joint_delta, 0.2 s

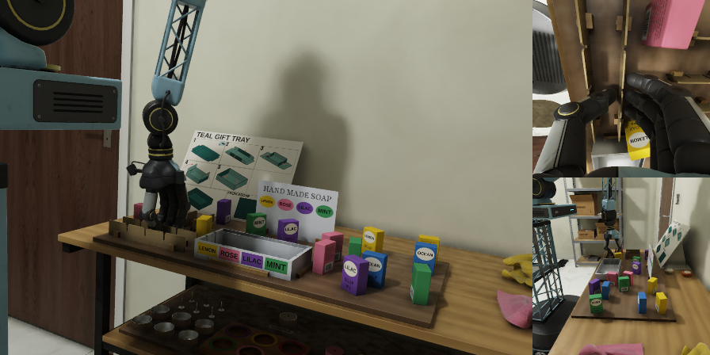R joints -1 51 14 134 49 -15 -47, 498 104 830, 10 1 -100, 99 13 10, 13, tips 0 -19 175, 30 17 178, 0 17 178, -30 17 178. Torso joints 642. Base. Camera -335 -731 1155, 83 53 -15, 55 -83 8

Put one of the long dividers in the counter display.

R500500500500500500500493t500503500i500497500m500495500r500495500 B500500500
